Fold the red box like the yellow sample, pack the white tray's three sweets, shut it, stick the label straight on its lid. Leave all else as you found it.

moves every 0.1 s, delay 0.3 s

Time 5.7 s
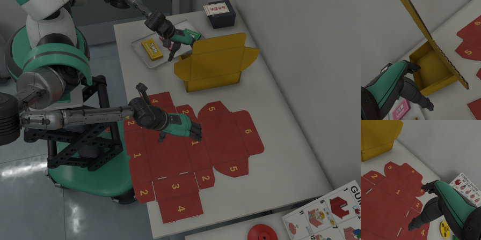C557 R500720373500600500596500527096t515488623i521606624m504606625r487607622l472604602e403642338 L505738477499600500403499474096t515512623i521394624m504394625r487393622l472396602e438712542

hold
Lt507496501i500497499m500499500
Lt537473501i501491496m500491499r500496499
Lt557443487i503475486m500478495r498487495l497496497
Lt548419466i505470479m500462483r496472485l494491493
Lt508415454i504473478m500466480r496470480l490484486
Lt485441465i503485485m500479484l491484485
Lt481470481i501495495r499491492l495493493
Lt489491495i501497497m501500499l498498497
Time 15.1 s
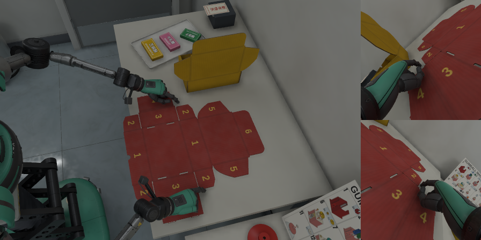C557 R510773335525596511588472539000t533578594i529611621m505540564r490538559l478537555e421731254 L484774443527596501404527494000t533422595i529390621m506460564r490463558l478462555e366715458

Ri499497501
hold
R495502497i500496501 L495501498
R484501493 L485502493
R474501487i500495502 L474502488i500500501
R468500482 L468501484i500502501
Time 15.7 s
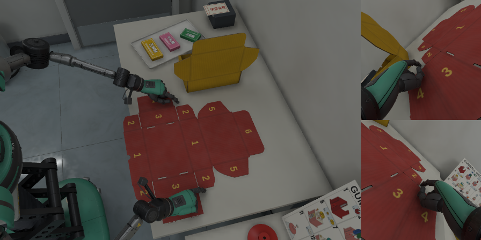C557 R510773335527596512587471539000t533578594i529611621m505540564r490538559l478537555e421731254 L483774443527596501404527494000t533422595i529390621m506460564r490463558l478462555e366715458

R465501480i500494502e483486471 L466501481i500503502
R465501480i499494502 L466501480i500503501e476495507
R473501484i499494502 L474501484i500503501
R486501492i499494503 L487501492i500505502
Ri500494503 L496501498
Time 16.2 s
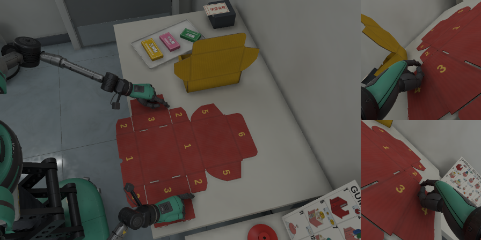C557 R495773327526596511588471539000t533578594i529611620m505540564r490538559l478537555e411726241 L469775436528596502404528493000t533422595i529387621m506460564r490463558l478462555e352715462

R499502499
Li500505502
R499502499i500495501
Ri500496501 Li500506501e499505497
Ri499495502 Le495514493
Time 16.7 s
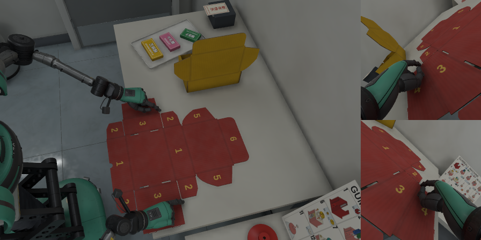C557 R490773324526596512588471539000t533578594i529610622m505540564r490538559l478537555e409724238 L464775433528596501404528493000t533422595i529388621m506460564r490463558l478462555e350714462

Ri499494502 L500501499501501500500i500505501e492521489
Ri499493502 Le492524486
Li500505502e492525484
Li500506502e492527481
L500501500i500505502e493529478
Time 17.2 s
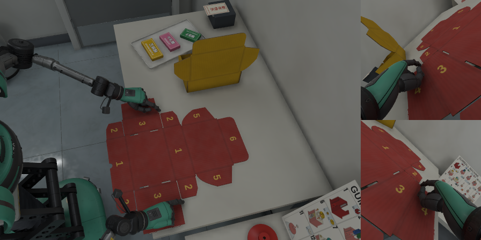C557 R490773324526596512588471539000t533578594i529611621m505540564r490538559l478537555e409724238 L464775433528596501404528494000t533422595i529390621m506460564r490463558l478462555e348718460

Le494529475
L500501500e496530472
Le497529468
L500501501e499529465
Li501503501e501525465
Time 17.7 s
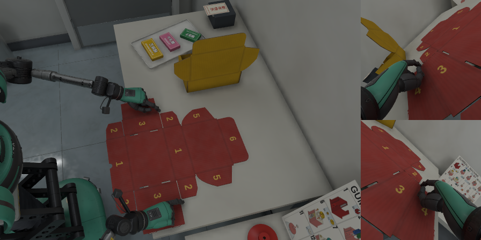C557 R490773324526596512588471539000t533578594i529610621m505540564r490538559l478537555e409724238 L464775433528596501404528494000t533422595i529391621m506460564r490463558l478462555e344732450

hold
hold
Li500502501
hold
Li499502501
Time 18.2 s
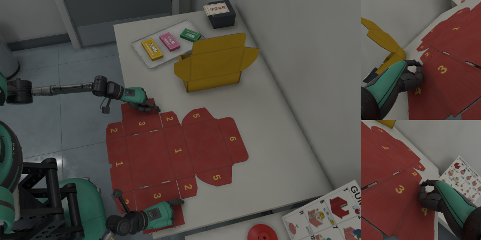C557 R490773324526596512588471539000t533578594i529610621m505540564r490538559l478537555e409724238 L464775433528596501404528494000t533422595i529391622m506460564r490463558l478462555e343745435

R500496500499498502500i500494503 L498494501500502500500
R503484501498494503500 L495479503500506499500
R507476503497490504500 L491470504500511498500i500501500
R509479505497486505500i500501499 L484472502500515497500i500498499e484479525
R509486506497483505500i500505498 L475482498499517495500
R509490507497482504500i500505498 L467491490498517493500
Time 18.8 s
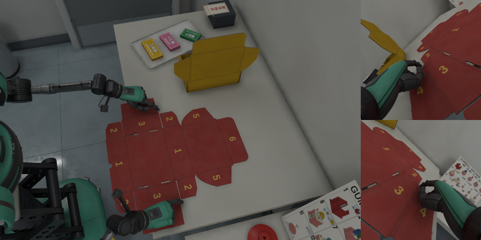C557 R491771324524596511587474542000t533578594i529606623m505540564r490538559l478537555e411722237 L463771433529596500404529498000t533422595i529393622m506460564r490463558l478462555e342743438

R508492509497482502500 L461496485496516492500i500499500
R508494511497481502500 L459499482496516492500e458469513
R508496512497481502500 L459501481496517492500e462473506
R507497513497482502500 L460502481496517492500e465486494
R507498513497482501500 L463502481496516491500
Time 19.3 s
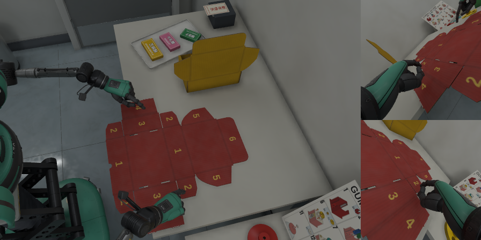C557 R495763328514598511572482567000t533578594i529609622m505540564r490538559l478537555e420714238 L449762430537592489411539523000t533422595i529390621m506460564r490463558l478462555e327730449

R507498514497481501500 L466504479496516491500
R508498514497481502500 L471507477495515491500
R508498515497482502500 L477513474492511489500
R508498516497482501500 L484518472490508487500
R508498516497482501500 L490523469489506487500
